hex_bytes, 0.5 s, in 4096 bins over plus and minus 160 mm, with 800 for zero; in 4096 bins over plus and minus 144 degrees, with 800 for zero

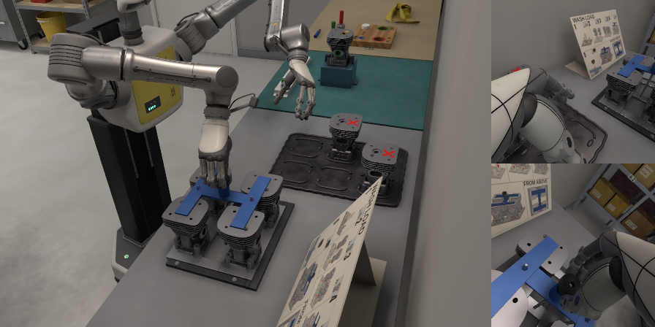R -103 689 877, 1 100 1, -23 1 -97, 28, tips 15 31 134, 26 75 135, 6 75 135, -11 71 132. L 85 682 1201, -46 82 -34, -59 0 81, 104, tips 9 10 133, 24 -110 136, 6 -112 136, -11 -112 132. Base. Camera 885, -4 59 80, 100 6 0

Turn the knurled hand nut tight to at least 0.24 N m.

80E80C8027FD803B55E1B80B8377EA7FE7D57F48017F17FC8007F28007FA7FC7FE800800800000800800800800800800800800800800800800800800800
